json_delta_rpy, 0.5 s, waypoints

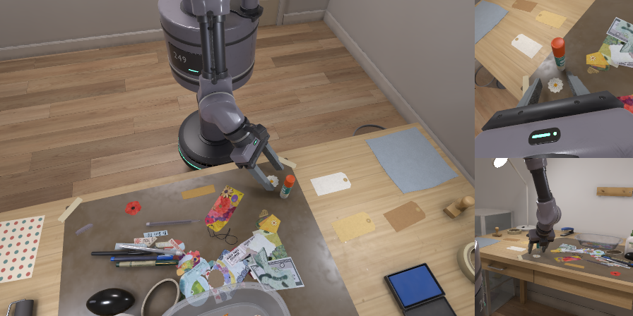R 399 452 33, -4 65 -76, 100 6 0, 60. Camera 777 525 668, -50 -25 -83, -49 87 4

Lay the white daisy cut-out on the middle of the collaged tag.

{"arm": {"position": {"x": -1.4, "y": 1.0, "z": -2.9}, "rotation": {"roll": 0.0, "pitch": 0.1, "yaw": 0.9}}}
